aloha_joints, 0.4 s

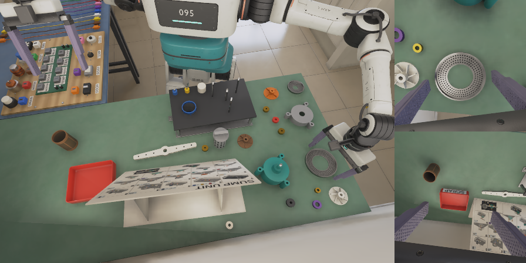R joints 151 75 -112 116 -71 91 -155, 418 -320 1124, 46 14 -88, -30 95 0, 128. L joints 106 73 -117 75 -82 80 -55, 451 551 836, 0 0 -100, -82 -57 0, 126. Torso joints 302. Base. Camera 769 166 1572, -43 -11 -90, -18 98 -3
[1.846, 1.276, -2.044, 1.312, -1.439, 1.390, -0.956, 0.98, 2.638, 1.306, -1.949, 2.030, -1.247, 1.583, -2.697, 1.00, 0.302, 0.000, 0.000, 0.000]

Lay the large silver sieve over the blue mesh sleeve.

[1.841, 1.261, -2.118, 1.307, -1.412, 1.313, -0.958, 0.98, 2.638, 1.306, -1.949, 2.030, -1.247, 1.583, -2.697, 1.00, 0.302, 0.000, 0.000, 0.000]
